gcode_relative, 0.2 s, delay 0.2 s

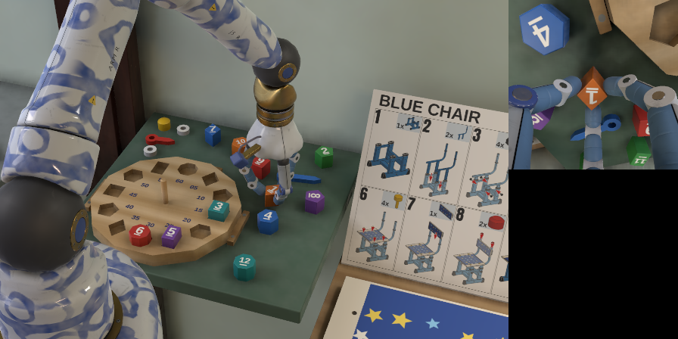R 520 -147 26, 1 1 -100, 79 61 1, 26, tips 0 -22 146, 17 10 146, -19 11 147. Base. Camera -544 -453 935, 75 24 -62, 30 -95 0

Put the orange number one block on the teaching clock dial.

G91 G1 X-0.4 Y11.0 Z17.5 A0.0 B0.0 C1.8 S11.3
